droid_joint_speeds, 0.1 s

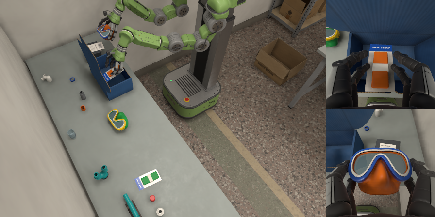R joints 8 -10 78 70 47 -120 125, 614 -250 184, 66 1 -75, 1 -100 0, 126, tips 19 -73 146, 18 70 146, -18 52 148, -18 -63 150. L joints -18 26 62 32 24 -107 140, 719 37 151, 54 1 -84, 1 -100 -1, 55, tips 18 36 147, 18 -35 147, -18 -33 150, -18 34 150. Torso joints 539. Base. Camera 1032 1111 1378, -29 -45 -84, -85 53 1

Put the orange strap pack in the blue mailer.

[0.00, 0.00, 0.00, 0.00, 0.00, 0.00, 0.00, 0.01, 0.000, 0.000, 0.000, 0.000, 0.000, 0.000, 0.000, 0.000, 0.000, 0.000, 0.000, 0.000, 0.06, 0.34, -0.52, -0.32, -0.03, 0.30, -0.12, 0.56, 0.000, 0.000, 0.000, 0.000, 0.000, 0.000, 0.000, 0.000, 0.000, 0.000, 0.000, 0.000, 0.000, 0.000, 0.000, 0.00]
